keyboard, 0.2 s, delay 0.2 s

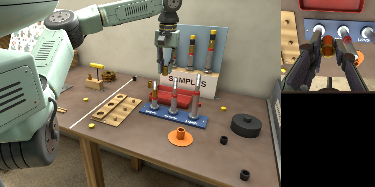R 98 282 752, -1 100 0, 92 1 -39, 22. Base. Camera 1236, 0 47 88, 100 1 0

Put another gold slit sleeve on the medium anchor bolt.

> d11 r5 s13 e1 x22
